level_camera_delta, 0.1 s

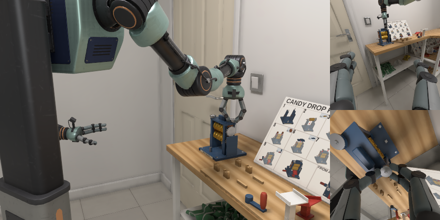R 283 320 1162, 0 100 0, 99 0 -16, 17, tips 0 -17 144, 12 18 146, -12 17 145. L -315 409 1245, 100 2 -9, -10 19 -98, 126, tips 0 75 145, 12 -74 147, -12 -74 147. Base. Camera 1339, 0 23 97, 100 2 0

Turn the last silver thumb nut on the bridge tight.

R500499498500506500485t500524488i500479491m500481492 L500500499 B500500500
